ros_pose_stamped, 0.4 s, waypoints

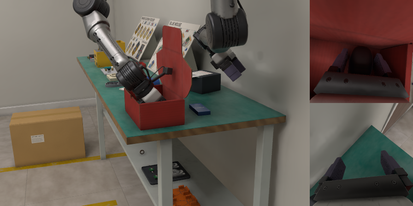R 285 -45 126, 48 -47 -74, -71 -71 0, 94. L -11 -65 29, 64 -8 -77, -12 -99 0, 67. Base. Camera -491 -1083 395, 38 88 -28, 91 -40 -3
right_pose: {position: {x: 0.2855, y: -0.0452, z: 0.1257}, orientation: {x: 0.862, y: -0.357, z: 0.333, w: 0.138}}
right_gripper: {position: 0.0940}
left_pose: {position: {x: -0.0112, y: -0.0648, z: 0.0288}, orientation: {x: 0.938, y: -0.058, z: 0.340, w: 0.021}}
left_gripper: {position: 0.0670}
base: {forward: 0.0000, left: 0.0000, turn_left: 0.000}

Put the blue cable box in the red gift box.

right_pose: {position: {x: 0.2708, y: -0.0437, z: 0.1212}, orientation: {x: 0.899, y: -0.250, z: 0.345, w: 0.100}}
right_gripper: {position: 0.0690}
left_pose: {position: {x: -0.0122, y: -0.0627, z: 0.0961}, orientation: {x: 0.938, y: -0.058, z: 0.340, w: 0.023}}
base: {forward: 0.0000, left: -0.0002, turn_left: 0.000}
